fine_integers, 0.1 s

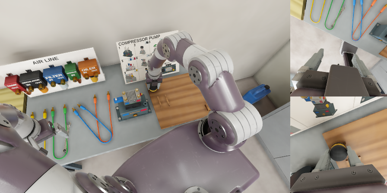R 496 -233 47, -1 -1 -100, -42 -91 1, 51. L 352 316 321, 0 0 -100, 0 -100 0, 94. Base. Camera 63 97 906, 41 -25 -88, -52 -85 0
49599,-23316,4664,30598,-6766,-87,5133,35197,31591,32134,31407,-2,-29,9400,0,0,0

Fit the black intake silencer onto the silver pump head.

49600,-23327,5668,30601,-6766,-73,4461,35192,31598,32133,31410,-2,-15,9400,-1,-9,-1
